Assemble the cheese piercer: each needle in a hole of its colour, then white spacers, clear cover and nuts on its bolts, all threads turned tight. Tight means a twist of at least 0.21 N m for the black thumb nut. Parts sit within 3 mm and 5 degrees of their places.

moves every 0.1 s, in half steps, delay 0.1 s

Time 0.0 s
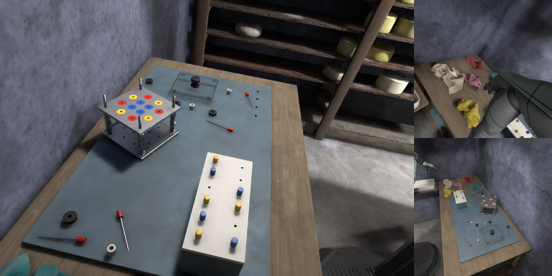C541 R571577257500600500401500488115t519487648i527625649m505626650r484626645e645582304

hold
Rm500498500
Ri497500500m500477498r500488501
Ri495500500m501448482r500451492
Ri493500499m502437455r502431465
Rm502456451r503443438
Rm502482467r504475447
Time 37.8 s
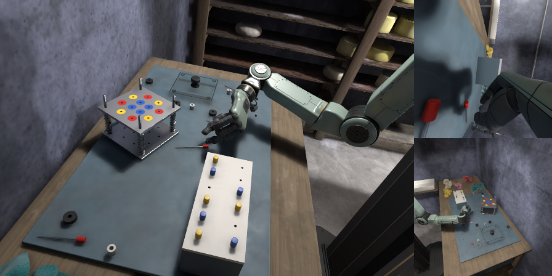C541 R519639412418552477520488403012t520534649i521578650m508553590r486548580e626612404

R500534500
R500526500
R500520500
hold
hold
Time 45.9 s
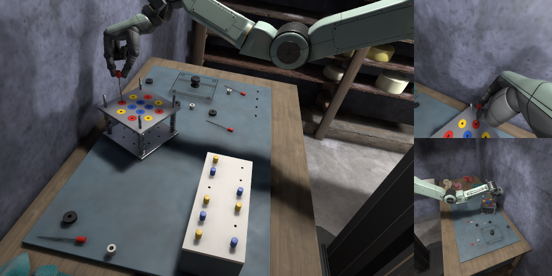C541 R451600427493587452401500514000t517542649i522568651m508553581r486550572e564567423

R500550497503500500500
R499552498
R499550498503502500500
R500542500
R502530499
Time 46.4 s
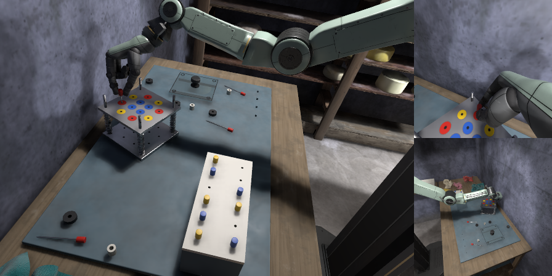C541 R451615426493588454401500514000t517542649i522567650m508553582r486550573e565570422

R500512500
hold
Rt501506499
Ri501494498r500500499
Rt500505499i501495499m500500499
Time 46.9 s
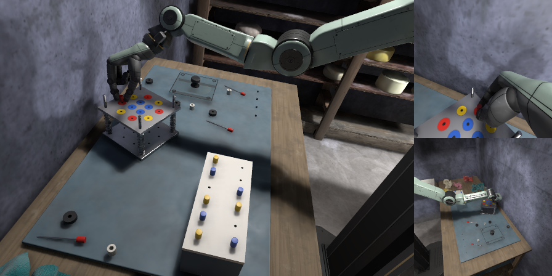C541 R451618426493589454401500514000t518541649i522567650m508553582r486550573e566571422

Rt500502499i500499499m500500499
Rt500499500i500501500m500500501r500500501
Rm500500501
Rt500498500i500501500
hold
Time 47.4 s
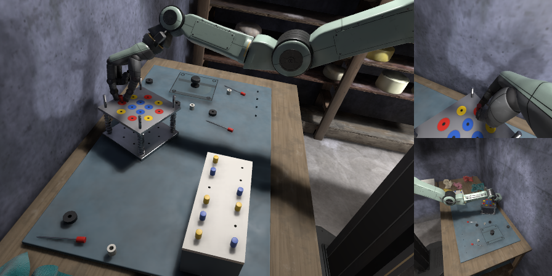C541 R451618426493589454401500514001t518541649i522569651m508553582r486550573e566571422

Rt499496500i499503500
Rt500492500i499507500m500500502r500499502
Rt500492500m500500503r500499504
Rt501493500r500499505
Rt501496500i500501500m500500503
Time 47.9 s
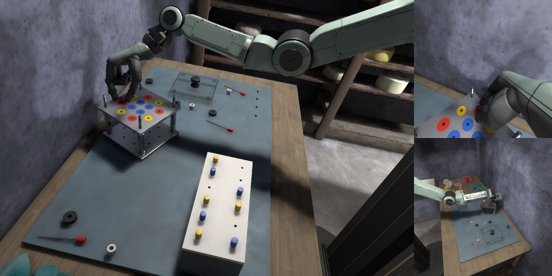C541 R451618426493589454401500514010t518535648i521575650m508553584r486549575e566571422

Rr500500502
Rt501499500m500500503r500500501
Rr500500501
R500496500t500502501m500500502
R500482500
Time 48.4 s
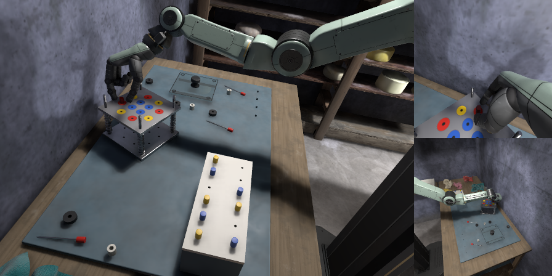C541 R451619426493589454401500514013t520532648i521576650m508553588r486548579e566571422

R501466502501498502500t500504500
R508456504505492504500
R517458510509488508500
R533472518514482512500
R548488524518476514500
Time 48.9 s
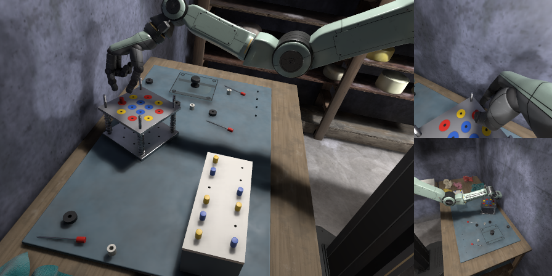C541 R453610428492590458401495509010t520535649i521576650m508553589r486548580e567572422

R559502528520474517500
R567514529520476517500
R573524527520476517500
R575526526520476517500
R578530524520478517500
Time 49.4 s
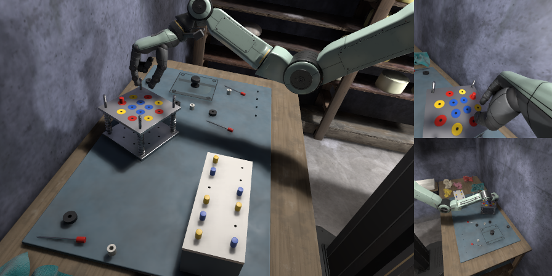C541 R469611436484595474403480485010t520536649i521576650m508553589r486548580e581586423

R580530520522478519500
R582530516523478518500
R582528513523478518500
R580526507523480518500
R581522504523480518500
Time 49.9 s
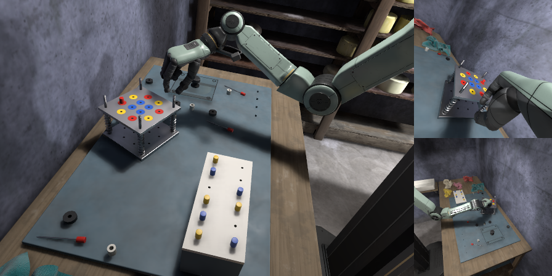C541 R491618442470595490414469460010t520536649i521576650m508553589r486548580e600600420

R580520500523480518500
R579518495525482516500
R577514492526482518500
R574510489526482518500
R571508484526484518500
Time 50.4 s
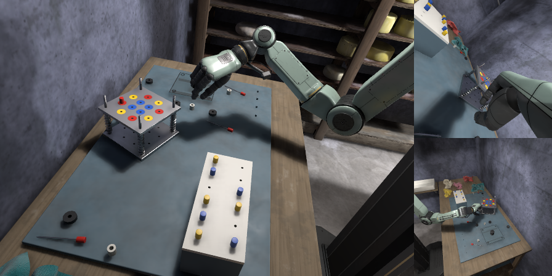C541 R512623443453588506429466438010t520536649i521576650m508553589r486548580e620609411

R567506482526484518500
R563504480526484518500
R559504478526484518500
R555504476527486520500
R550504477527486520500
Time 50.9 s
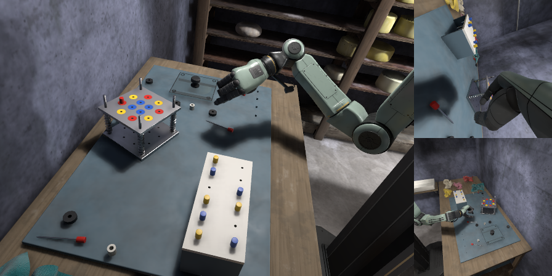C541 R529623439436575518446473421010t520536649i521576650m508553589r486548580e637614398

R543510478528488517500
R536514481528488517500
R525520486522490516500
R514524492516494511500
R505516496509496506500
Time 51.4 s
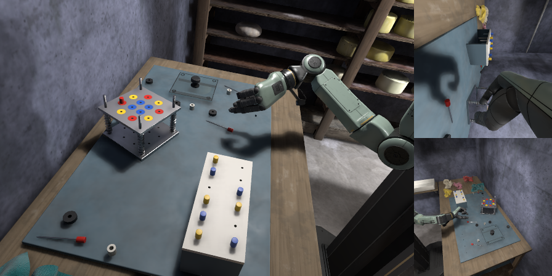C541 R540625434422556527459486410010t520536649i521576650m508553589r486548580e650614385

hold
hold
R501518502499502498500t500499500i500502500
R501536502
R500544500500502500500
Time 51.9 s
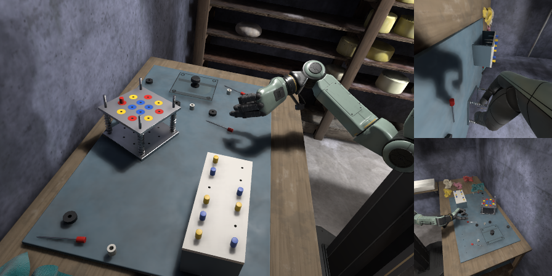C541 R541629433420553528460489409010t520536649i521576650m508553589r486548580e651613383

R500546500
R500548500500502500500
R500548500500504500500
R502542499
R502534499
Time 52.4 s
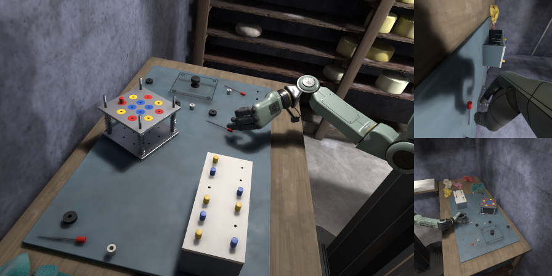C541 R541642434420553530458488410011t520535649i521578650m508553589r486548580e653613381

R500526500
R500518500
R500510500
Rt502498501
Rt504498501
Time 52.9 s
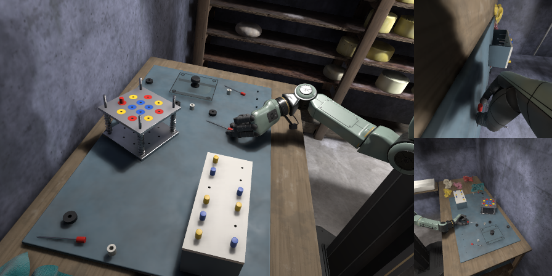C541 R541647433421553530458489410010t517536648i521578650m508553589r486548580e653613381

hold
Rt504501501i500497500
Rt503505501i500494500
Rt503505500i500494500
Rt504507500i501493500
Rt504508500i501493500
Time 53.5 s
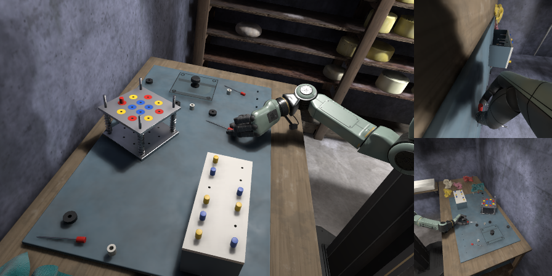C541 R541648434421553531458489410006t516538649i521573651m508553589r486548580e653613381

Ri501493499
Ri501492499
Rt503507498i501493498
Rt504511496i502490496m500499497r500500497
Rt504513496i502488496m500500496r500500496
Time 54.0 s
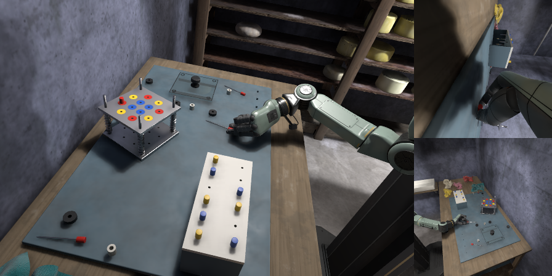C541 R541647433421553530458489410001t516541650i521569652m508553589r486548580e653613381

R498502501i502487496m500500496
R498488501m500500496r500500497
R498468501m500500496r500500497
R498450501t503510497i502489496m500500496r500500497
R497442502498500497500t502508498i501492497m500500496r500501497
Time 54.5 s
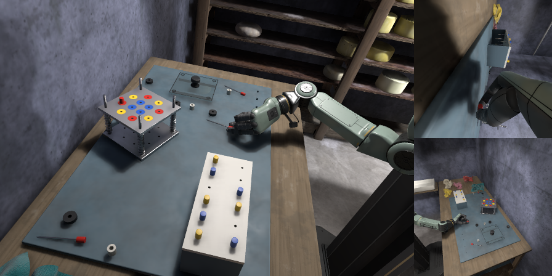C541 R541644434421553530458488410000t517542649i521568651m508553583r486548574e653613381

R488434504490500493500t502507498i501493498
R478430507482500489500m499500500r500501499
R464434512476500485500m500500502r500501500
R455442514475500484500r500500501
R445448514473500480500t501508498
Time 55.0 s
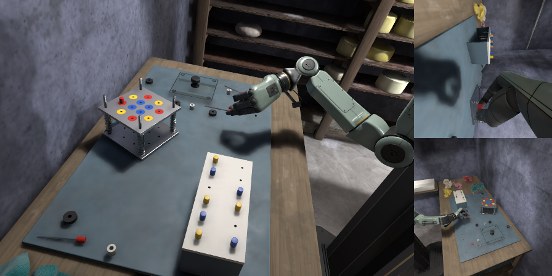C541 R536627435426563523457481412000t518541649i522568651m508553580r486550571e645614389

R435452514473502478500m500500501
R426454511473504478500
R422458509472504476500
R421458505472504476500
R417456500474506475500t501509498i501492498m500500499
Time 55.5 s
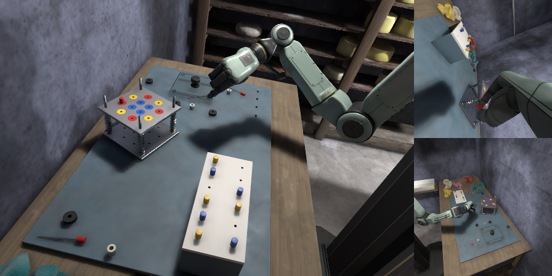C541 R518615437442581506449470419000t517541649i522568651m508553582r486550572e623610410

R414454495475508474500i501491497m500500498r500501499
R414452489476508475500t502511498i502490497m500501497r500501498
R414450482476508475500t502512497i502489497m500501497r500501497
R414448479477508472500t502513496i502489496m500501497r500501497
R417448473480510473500
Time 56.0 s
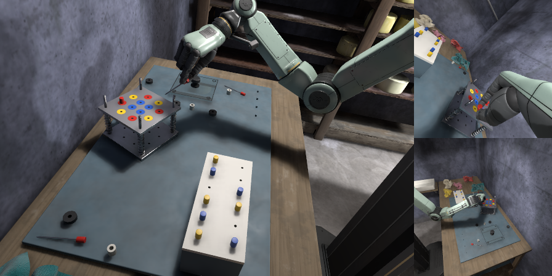C541 R495602434465593488436466431000t517542650i522568651m508554579r486551570e596596423

R419446466481512472500
R423448461481512472500m500500499
R428450457482512473500
R434458455484514472500
R440464453486516471500
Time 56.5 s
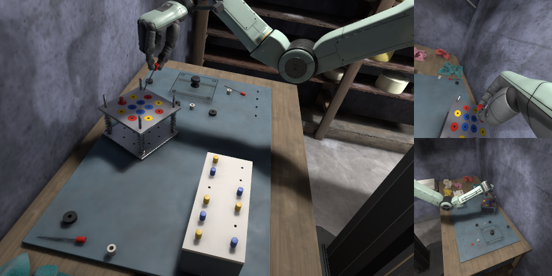C541 R474588423490595472421475444000t517542649i522568651m508554576r486551568e572576426

R447480452486516471500
R454498455487516472500
R464522462489516476500
R477542472492514479500
R489552486494510485500
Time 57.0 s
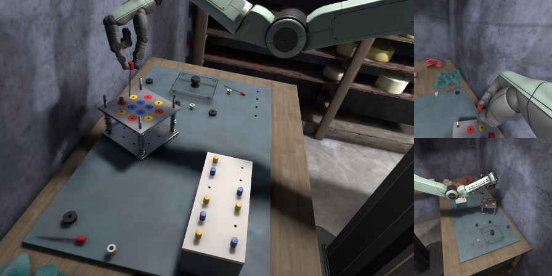C541 R461584410512590459409494458000t517542649i522568651m508554576r486551568e558558422

R495546496497506492500
R497528500
Rt502510497i501490497r500500499
Rt502508498i501493498m500500501r499500500
Rt502507498m500499503r500499502
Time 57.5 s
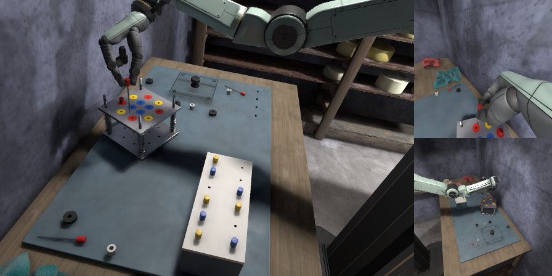C541 R460593408518588456407500463000t517542649i522568651m508554576r486551568e557557421

Rm500499504r500499503
Rr501499503
R503502500i501493498m500500502r500499502
R504508499
R504514499
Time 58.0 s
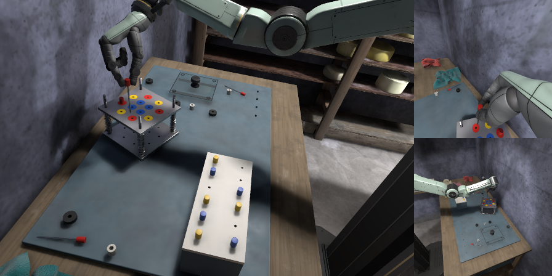C541 R460593408517588456407500463000t517542649i522568651m508553580r487550571e557557421

R504516499
R503516500
R500512500
R500508500
R500504500
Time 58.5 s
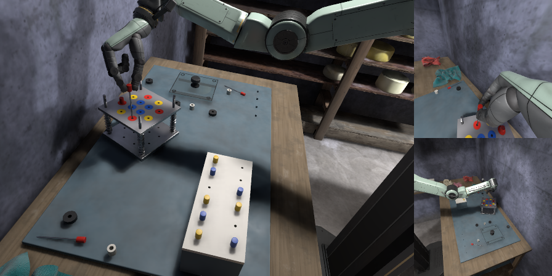C541 R461597408517588456407500463000t517542649i522568651m508553581r486549572e558559421

R500504500
hold
hold
hold
R500514500
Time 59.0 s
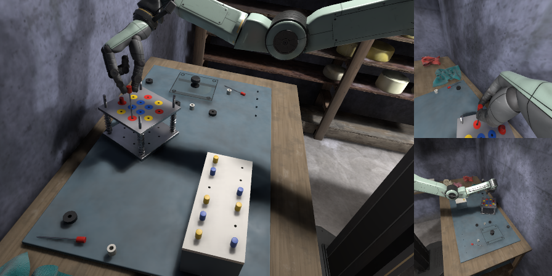C541 R461598408517588456407500463000t517542649i522568651m508553581r486549572e558559421

R500530500
R500540500
R501542502
R501542502
R502542499498500501500
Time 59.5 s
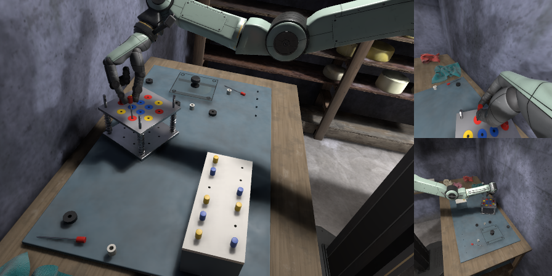C541 R461608408517588456407500463000t517542649i522568651m508553581r486549572e559560421

R500542500
R500540500
R500530500m500500501r500500501
R500520500
hold
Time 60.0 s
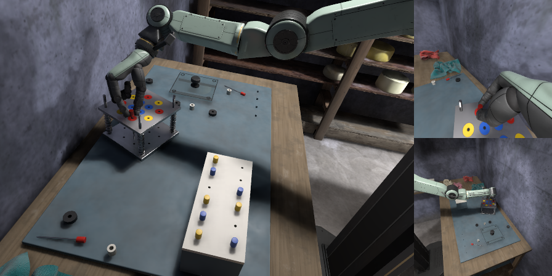C541 R461618408517588455407499463000t517542649i522568651m508553581r486549572e558559421

R500502500
R500502500
hold
Rt501506499i501494499
Rt500502500i500498500
Rt500499500i500500499
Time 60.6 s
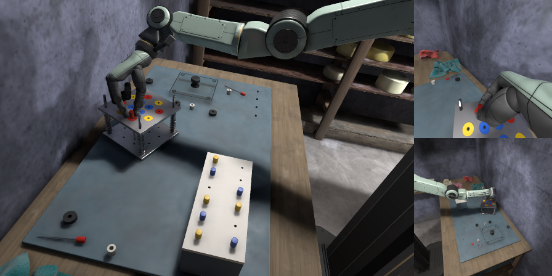C541 R461618408517588455407499463000t517542649i522568651m508553582r486549572e558559421

Ri500500499
Rt500499500i500501500
Rt500498500i500501500
Rt500496500i500503500
Rt500492500i499507499m500500502r500500502
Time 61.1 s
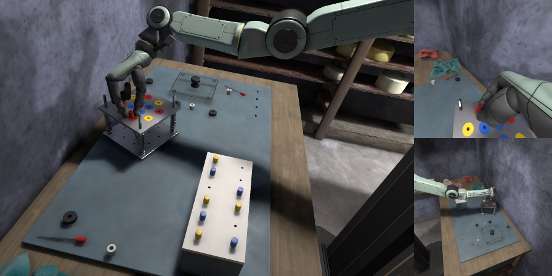C541 R461618408517588455407499463002t518541649i522571651m508553582r486549572e558559421

Rt501492499i499506499m500499504r500499505
Rt501493499i499503499m500498505r500499505
Rt501496500m500499504r500499504
Rt501499500
Rt500502500m499501502r500500502
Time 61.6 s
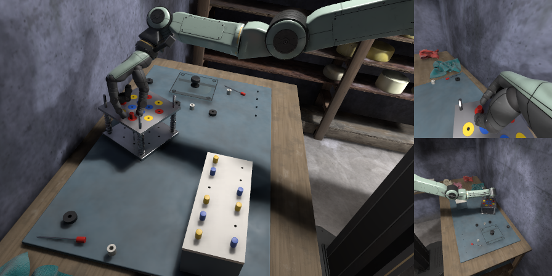C541 R461619408517588455407499463013t519532648i521576650m508552587r486548578e558559421

Rt500503500
R500496500t500504500
R500480500i500499500m500500501
R499466498501500502500
R497464490504494509500
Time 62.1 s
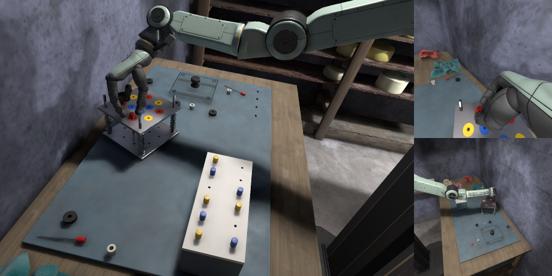C541 R461617408517588455407499463010t520536648i521576650m508552589r486548580e559560421

R494472479508486517500
R490482467510480523500
R488490457512478526500
R484500449512478526500
R484504445512478529500
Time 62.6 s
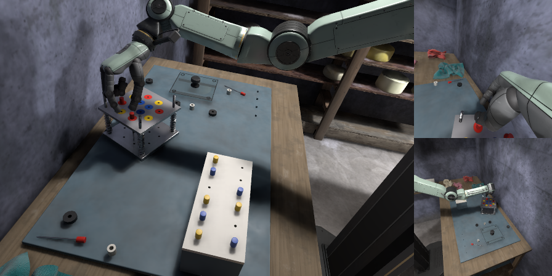C541 R458610401507593464414487450009t520536648i521576650m508552589r486548580e560565417

R484506442512478529500
R483512438513478528500
R482512436513480528500
R485514434512480529500
R487516432513480530500
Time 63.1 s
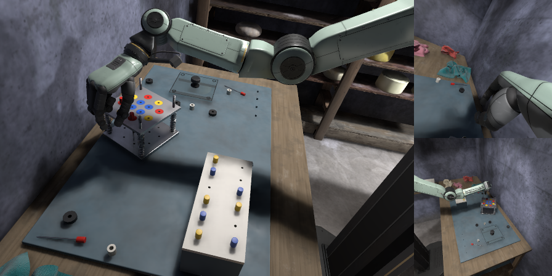C541 R453613385487596475432474431009t520536648i521576650m508552589r486548580e561570407

R487516432513482530500
R488516431514482529500
R488516431514482529500
R491516432514482529500
R494516432513482530500
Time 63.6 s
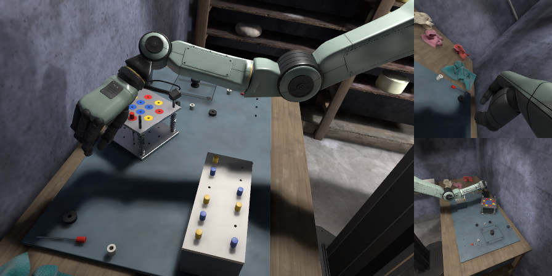C541 R448617366464592484455468417009t520536648i521576650m508552589r486548580e564575397

R497514432513482530500
R499516433514484529500
R499514433516484531500
R502516436516484531500
R504514439516484531500
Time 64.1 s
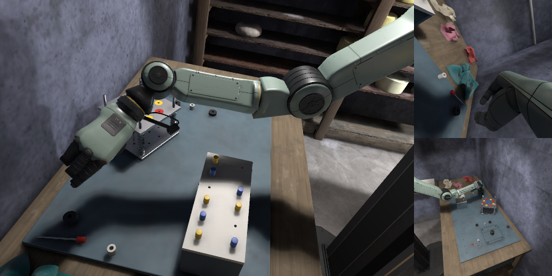C541 R447621347441580488480471407009t520536648i521576650m508552589r486548580e568580388

R507514442516486531500
R509518448516486531500
R509518456516486531500
R509520466513488528500
R506520478511490522500
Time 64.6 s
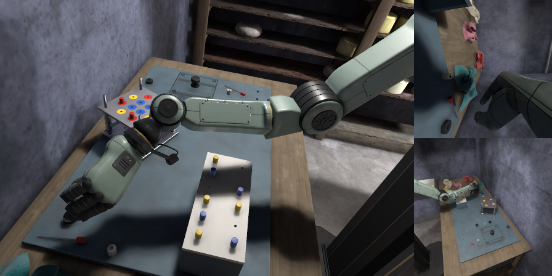C541 R448624332422561489500483401009t520536648i521576650m508552589r486548580e574586381

R503514490507494512500
hold
hold
hold
R500516500t500498500i500503500
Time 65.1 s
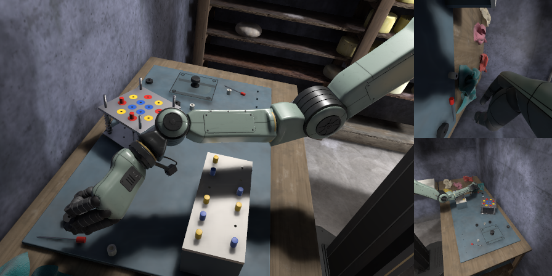C541 R448627329416553489506489401009t520536648i521576650m508552589r486548580e576587380

R502534499500502500500
R502544499
R500548500
R500548500
R502548499500502500500
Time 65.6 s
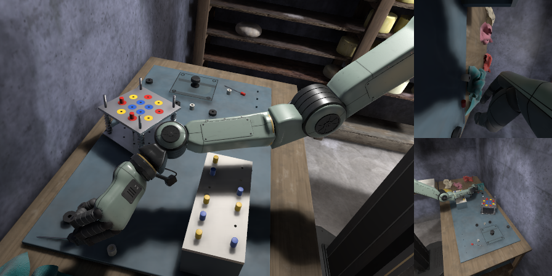C541 R448637329416553489505489401012t519534648i521578650m508552590r486548580e574586380

R502540499
R502534499
R500526500
R500518500
R501512502
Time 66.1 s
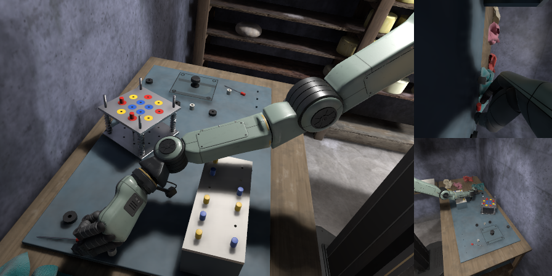C541 R448647329416553490505489401012t519534648i521578650m508552590r486548580e570581379

Rt502499501
hold
hold
Rt503502501i500498501
Rt503504500i500496500
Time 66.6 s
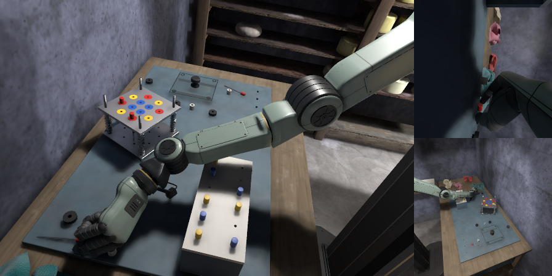C541 R448647329416553490505489401011t517535648i521578650m508552590r486548580e569580379

Rt503504500i500495500
Rt503505500i501494500
R499502498i500495500
Rt503505500i500494500
Rt503506500i501494500
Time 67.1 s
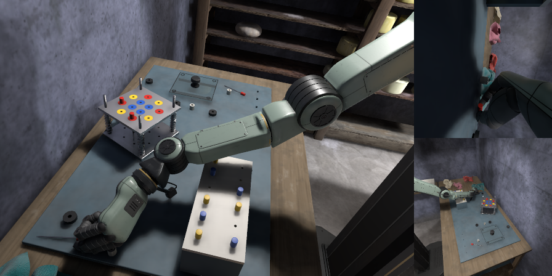C541 R448648329416553491504489401003t517539649i521571650m508552590r486548580e569580379

Rt503506500i501494500
Rt503504499i501496499
Rt503507498i501493497m500500498r500500498
Rt503510497i501490496m500500496r500500496
Rt503510497
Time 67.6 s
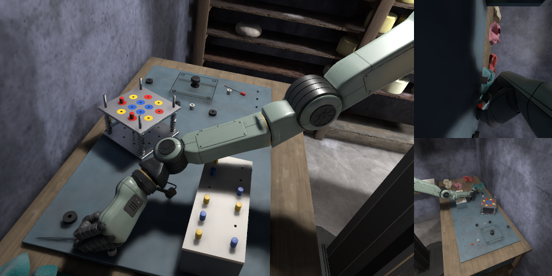C541 R448647329416553490505489401000t517541649i522568650m508552588r486548579e569580379

R502494499t503511497m500500496r500500496
R502478499m500500496r500500497
R500462503497500500500t502508498i501493498m500500496r500500497
R499460506494502495500t502505499i501495499m500500496r500501497
R500460513489504488500
